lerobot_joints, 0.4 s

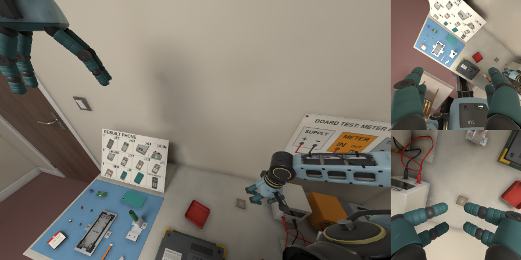R joints 24 107 -55 136 79 -58 -37, 280 -369 990, 0 0 -100, 25 97 0, 23, tips 19 -19 109, 19 20 109, -19 20 109, -19 -19 109. L joints 146 8 -123 45 -36 115 -57, 472 121 1464, 0 0 -100, 0 -100 0, 112, tips 19 66 131, 19 -66 131, -19 -66 131, -19 66 131. Torso joints 829. Base. Camera 135 -31 1542, 75 -27 -61, -34 -94 0
{"right_j1.pos": 23.7, "right_j2.pos": 106.9, "right_j3.pos": -54.9, "right_j4.pos": 136.4, "right_j5.pos": 78.6, "right_j6.pos": -58.3, "right_j7.pos": -37.0, "right_grip.pos": 20, "right_thumb_x.pos": 18.6, "right_thumb_y.pos": -19.2, "right_thumb_z.pos": 109.3, "right_index_x.pos": 18.6, "right_index_y.pos": 19.6, "right_index_z.pos": 108.9, "right_middle_x.pos": -18.6, "right_middle_y.pos": 19.5, "right_middle_z.pos": 108.9, "right_ring_x.pos": -18.6, "right_ring_y.pos": -19.3, "right_ring_z.pos": 109.0, "left_j1.pos": 145.8, "left_j2.pos": 8.2, "left_j3.pos": -123.1, "left_j4.pos": 45.4, "left_j5.pos": -36.3, "left_j6.pos": 115.2, "left_j7.pos": -57.2, "left_grip.pos": 100, "left_thumb_x.pos": 18.6, "left_thumb_y.pos": 66.1, "left_thumb_z.pos": 131.0, "left_index_x.pos": 18.6, "left_index_y.pos": -66.1, "left_index_z.pos": 131.0, "left_middle_x.pos": -18.6, "left_middle_y.pos": -66.1, "left_middle_z.pos": 131.0, "left_ring_x.pos": -18.6, "left_ring_y.pos": 66.1, "left_ring_z.pos": 131.0, "t1.pos": 828.7, "forward.pos": 0.0, "left.pos": 0.0, "turn_left.pos": 0.0}

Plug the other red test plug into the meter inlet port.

{"done": true}
